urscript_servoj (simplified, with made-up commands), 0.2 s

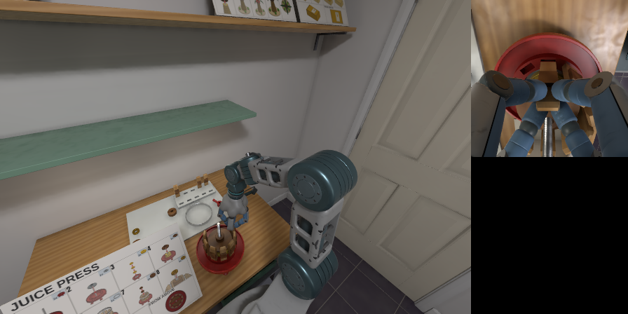R joints 79 -81 1 125 -10 54 -126, 382 -113 164, 0 10 -99, -72 69 7, 14, tips 0 -17 156, 17 0 157, 0 16 157, -16 0 157. Torso joints 589. Base. Camera 14 114 781, 69 -46 -55, -55 -83 0
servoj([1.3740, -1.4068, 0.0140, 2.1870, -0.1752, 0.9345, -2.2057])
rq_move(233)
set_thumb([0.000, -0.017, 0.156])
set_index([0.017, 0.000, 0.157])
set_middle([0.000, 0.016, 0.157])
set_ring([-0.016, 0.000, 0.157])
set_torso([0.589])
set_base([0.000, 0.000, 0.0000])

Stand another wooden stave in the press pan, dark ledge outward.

servoj([1.3739, -1.4088, 0.0201, 2.1955, -0.1710, 0.9201, -2.2089])
rq_move(255)
set_thumb([0.000, -0.005, 0.150])
set_index([-0.003, 0.000, 0.145])
set_middle([0.000, -0.003, 0.146])
set_ring([0.004, 0.000, 0.146])
set_base([0.000, 0.000, -0.0005])
